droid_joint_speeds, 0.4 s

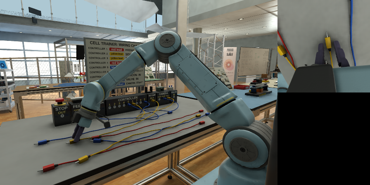R joints -7 40 42 99 -17 36 -55, 489 388 22, 1 46 -89, 100 -1 0, 25. Torso joints 457. Base. Camera -112 507 293, 81 -56 -17, -57 -82 -1

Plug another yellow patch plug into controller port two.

[0.00, 0.03, 0.00, -0.02, -0.01, 0.01, -0.02, 1.00, 0.000, 0.000, 0.000, 0.000]
